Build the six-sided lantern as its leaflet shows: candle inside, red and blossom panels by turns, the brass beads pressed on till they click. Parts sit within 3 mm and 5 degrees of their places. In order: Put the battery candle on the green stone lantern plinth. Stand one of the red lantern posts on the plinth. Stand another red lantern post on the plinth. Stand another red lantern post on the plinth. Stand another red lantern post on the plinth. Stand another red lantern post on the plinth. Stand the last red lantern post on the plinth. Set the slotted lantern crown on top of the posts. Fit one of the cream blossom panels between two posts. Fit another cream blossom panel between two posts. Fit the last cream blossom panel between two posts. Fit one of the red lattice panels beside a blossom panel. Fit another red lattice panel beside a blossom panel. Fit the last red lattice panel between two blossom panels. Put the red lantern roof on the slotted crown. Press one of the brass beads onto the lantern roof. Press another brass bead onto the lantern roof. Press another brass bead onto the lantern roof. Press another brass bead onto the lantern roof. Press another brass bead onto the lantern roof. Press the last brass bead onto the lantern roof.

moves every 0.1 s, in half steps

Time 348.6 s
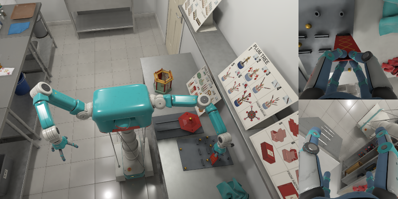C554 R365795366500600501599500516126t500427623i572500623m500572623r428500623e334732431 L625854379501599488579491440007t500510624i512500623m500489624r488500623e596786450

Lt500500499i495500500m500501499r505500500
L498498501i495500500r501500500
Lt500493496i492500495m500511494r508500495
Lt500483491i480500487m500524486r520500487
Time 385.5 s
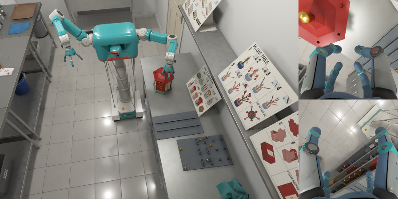C554 R331795571500600500599500516126t500427623i572500623m500572623r428500623e300732632 L541822549501600500600499507040t500527623i527500623m500473623r473500623e551782616

B552500500
B557500500
B560500500
B564500500
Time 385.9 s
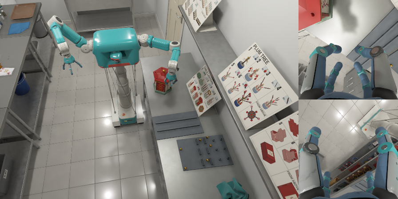C554 R335795543500600501599500516126t500427623i572500623m500572623r428500623e304732608 L546822522501600500600499507040t500527623i527500623m500473623r473500623e555782592

B567500500
B569500500
B571500501
B571500501
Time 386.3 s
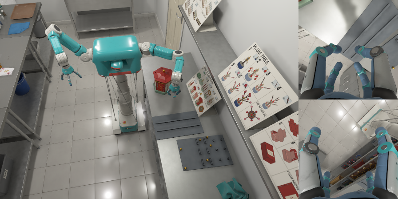C554 R339795517500600501599500516126t500427623i572500623m500572623r428500623e309732577 L550822495501600500600499507040t500527623i527500623m500473623r473500623e560782561

B571500501
B570500501
B569500501
B567500501
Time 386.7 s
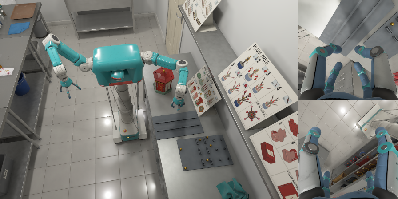C554 R345795482500600501599500516126t500427623i572500623m500572623r428500623e314732546 L555822460501600500600499507040t500527623i527500623m500473623r473500623e565782531

B565500501
B561500501
B558500501
B552500501
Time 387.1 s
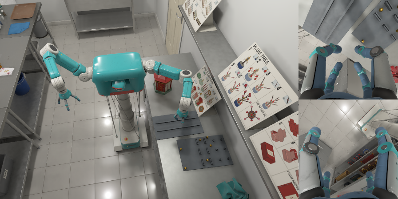C554 R350795455500600501599500516126t500427623i572500623m500572623r428500623e319732519 L560822433501600500600499507040t500527623i527500623m500473623r473500623e569782503

B548501501
B543501501
B537501500
L499496506 B531501500
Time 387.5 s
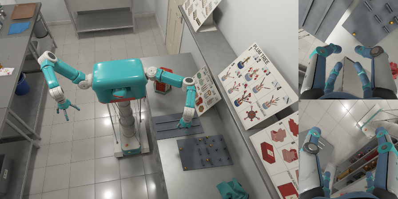C554 R353795435500600501599500516126t500427623i572500623m500572623r428500623e322732500 L563822414501600500600499508040t500527623i527500623m500473623r473500623e573782485

B525501499
B519501499
B511501498
B504501498
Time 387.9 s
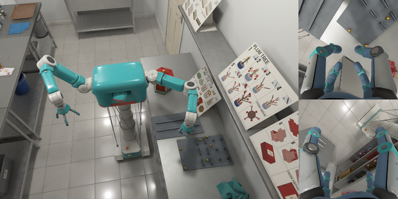C554 R354795427500600501599500516126t500427623i572500623m500572623r428500623e323732491 L565822406501600500600499508040t500527623i527500623m500473623r473500623e574782477

hold
hold
hold
hold
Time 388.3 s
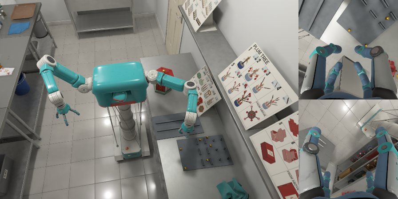C554 R354795427500600501599500516126t500427623i572500623m500572623r428500623e323732491 L565822407501600500600499508040t500527623i527500623m500473623r473500623e574782477

L500524500t500496500i495500500m500505500r504500500 B500500500
L501554502
L503576500t500496500i496500500
L504586495t500493497i490500496m500510496r510500497
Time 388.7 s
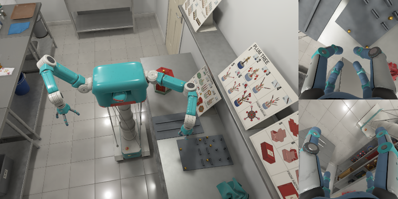C554 R354795427500600501599500516126t500427623i572500623m500572623r428500623e323732491 L565833406501600500600499508033t500523623i523500623m500477623r477500623e575786477

L504594495t500499500i499500500m500501500r501500500
L503594498
L502594499
L503592498500498503500r498500501
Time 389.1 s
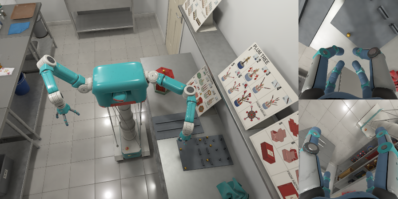C554 R354795427500600501599500516126t500427623i572500623m500572623r428500623e323732491 L566854405501600500600499507029t500521623i521500623m500479623r479500622e575796476

L503594498
L502596499i501500500
L500586500
L500578500
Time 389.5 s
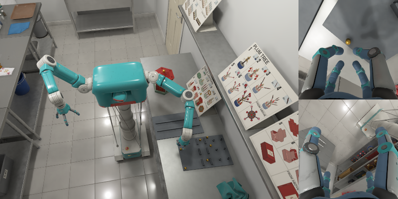C554 R354795427500600501599500516126t500427623i572500623m500572623r428500623e323732491 L566875405500600501600500508030t500522623i522500623m500478623r478500623e573806474

L500562500
L501546502
L501520502
L500504503
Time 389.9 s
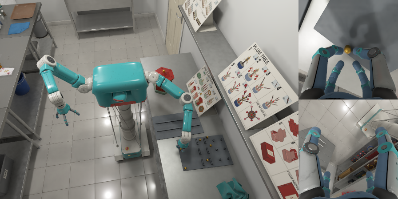C554 R354795427500600501599500516126t500427623i572500623m500572623r428500623e323732491 L567886405500600500600500508030t500522623i522500623m500478623r478500623e570811473

hold
hold
L498516501
L497534500
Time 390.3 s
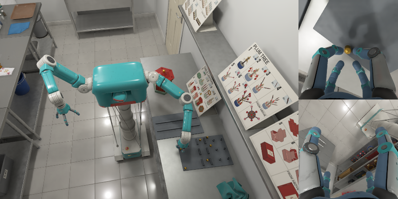C554 R354795427500600501599500516126t500427623i572500623m500572623r428500623e323732491 L567888405500600500600500508030t500522623i522500623m500478623r478500623e570812473

L497536500
L498528501
L500514503
hold
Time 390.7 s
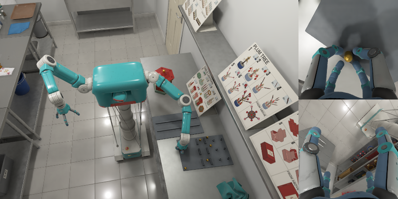C554 R354795427500600501599500516126t500427623i572500623m500572623r428500623e323732491 L566894405500600500600500508030t500522623i522500623m500478623r478500623e568816472

hold
Lt500496500i496500500m500504500r504500500
Lt500489500i489500500m500511500r512500500
Lt500489495i484500493m500515493r515500493
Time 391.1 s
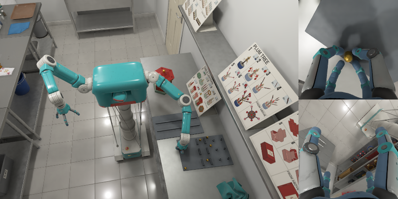C554 R354795427500600501599500516126t500427623i572500623m500572623r428500623e323732491 L566894405500600500600500508024t500518623i520500623m500481623r480500623e568816472

Lt500497500i497500500m500502500r502500500
L498498501t500499499i498500499m500502499r502500499
Lt500482490i476500485m500524485r524500485
Lt500468475i459500461m500541461r541500461
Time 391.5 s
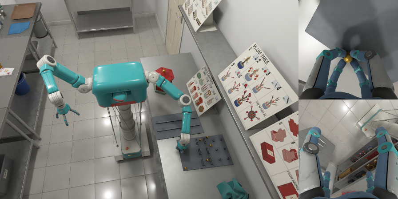C554 R354795427500600501599500516126t500427623i572500623m500572623r428500623e323732491 L566894405500600500600500508016t500514623i515500622m500485622r485500622e568816472

L500498500t500467471i458500455m500542455r542500456
L500492500i459500455m500541455r541500456
L500470500t500468471i459500455m500541455r541500456
L501444502i459500453m500542453r541500454
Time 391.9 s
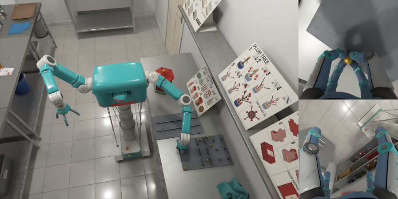C554 R354795427500600501599500516126t500427623i572500623m500572623r428500623e323732491 L566893405500600500600500508009t500511621i512500621m500488621r489500621e569814472

L509422506t500468470i459500452m500542452r541500453
L519410511500498500500t500467469i458500451m500542451r541500452
L524406512t500467468i458500449m500542449r542500450
L524406512t500467467i458500448m500543448r542500449
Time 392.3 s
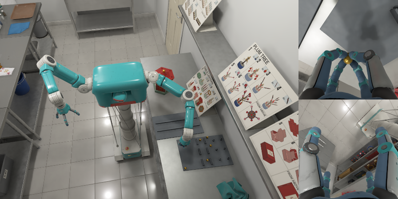C554 R354795427500600501599500516126t500427623i572500623m500572623r428500623e323732491 L569876406500600500600500509009t500511621i512500621m500488621r489500620e574805476

L524406512i458500447m500543447
L525404513500498500500
L525406513
L524406512
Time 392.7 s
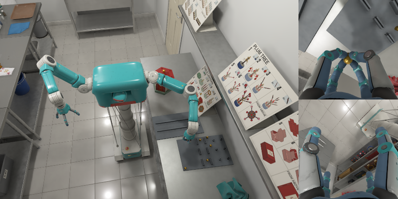C554 R354795427500600501599500516126t500427623i572500623m500572623r428500623e323732491 L575856408500600500599500510009t500511621i512500621m500488621r489500620e577795481

L524412512
L523422510
L516436508502498499500
L512454506
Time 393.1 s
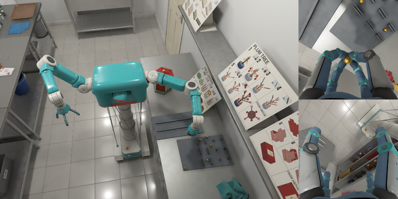C554 R354795427500600501599500516126t500427623i572500623m500572623r428500623e323732491 L580836411500600500599500511009t500511621i512500621m500488621r489500620e578788482

L506474505
L502490503
hold
hold
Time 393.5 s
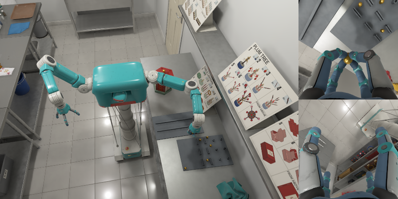C554 R354795427500600501599500516126t500427623i572500623m500572623r428500623e323732491 L581833411500600501599500511009t500511621i512500621m500488621r489500620e578786483

hold
B497500500
B491500500
B485500500
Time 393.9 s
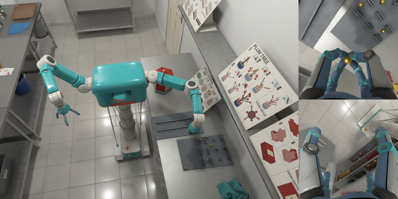C554 R354795428500600501599500516126t500427623i572500623m500572623r428500623e323732493 L580834412500600501599500511009t500511621i512500621m500488621r489500620e577786484

B480500500
B474500500
B468500500
B462500500
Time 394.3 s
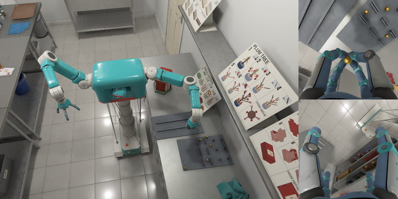C554 R353795438500600501599500516126t500427623i572500623m500572623r428500623e321732504 L579833422500600501599500511009t500511621i512500621m500488621r489500620e575786496

B457500499
B452500499
B447500499
B444500499
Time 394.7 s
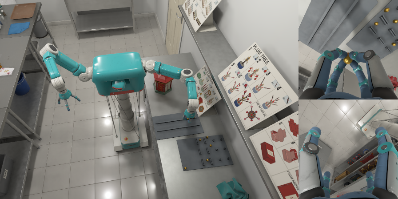C554 R349795461500600501599500516126t500427623i572500623m500572623r428500623e317732525 L575833445500600501599500511009t500511621i512500621m500488621r489500620e572786516

B440500499
B436500499
B435500499
B432500498
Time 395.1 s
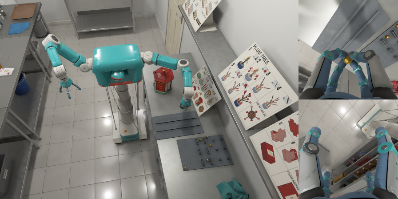C554 R344795488500600501599500516126t500427623i572500623m500572623r428500623e313732552 L570833472500600501599500511009t500511621i512500621m500488621r489500620e567786544

B429500498
B429501498
B429501498
B428500500
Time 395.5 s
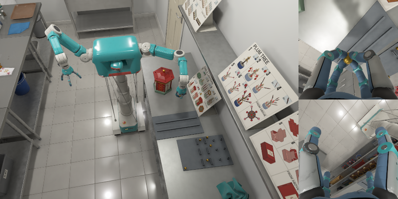C554 R339795520500600501599500516126t500427623i572500623m500572623r428500623e308732584 L565833502500600501599500511009t500511621i512500621m500488621r489500620e562786574

B428500501
B429500500
B431500500
B433500500
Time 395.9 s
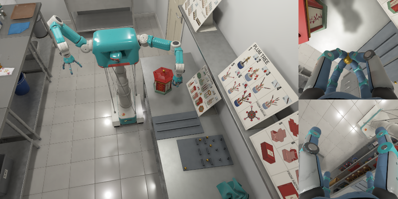C554 R334795548500600501599500516126t500427623i572500623m500572623r428500623e303732615 L560833530500600500599500511009t500511621i512500621m500488621r489500620e557786605

B436500500
B438500500
B442500500
B446500500
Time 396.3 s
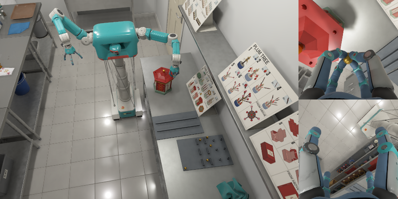C554 R329795579500600501599500516126t500427623i572500623m500572623r428500623e298732642 L555833561500600500599500511009t500511621i512500621m500488621r489500620e553786632

B450500499
B455500499
B460500499
B465500499
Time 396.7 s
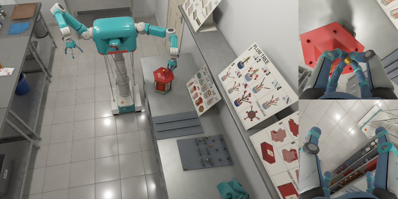C554 R326795598500600501599500516126t500427623i572500623m500572623r428500623e295732662 L552833581500600500599500511009t500511621i512500621m500488621r489500620e550786652

B471500499
B477500499
B482500499
B489500499
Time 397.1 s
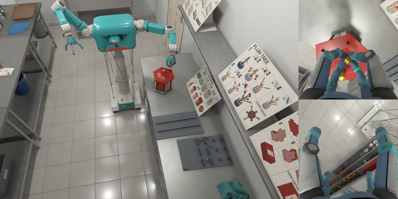C554 R324795609500600501599500516126t500427623i572500623m500572623r428500623e293732673 L550833592500600500599500511009t500511621i512500621m500488621r489500620e548786663

B495500499
hold
hold
hold
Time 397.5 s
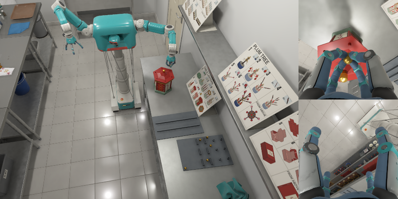C554 R324795610500600501599500516126t500427623i572500623m500572623r428500623e293732674 L550833592500600501599500511009t500511621i512500621m500488621r489500620e548786664

hold
hold
hold
hold
